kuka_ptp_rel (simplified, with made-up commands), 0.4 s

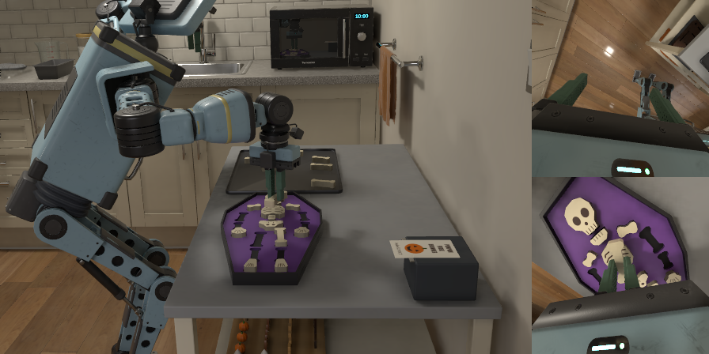R joints 129 102 -94 113 -90 93 -33, 346 -555 68, 0 0 -100, 69 -73 0, 13. L joints 37 120 20 105 126 -103 23, 376 441 322, 0 0 -100, 0 -100 0, 110. Torso joints 315. Base. Camera -89 -1840 555, 29 91 -31, 95 -31 -3

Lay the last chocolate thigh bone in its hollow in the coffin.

R: PTP_REL {A1 0.63, A2 8.31, A3 0.92, A4 -7.83, A5 -1.46, A6 1.16, A7 -26.34}
R: GRIP(9.1)
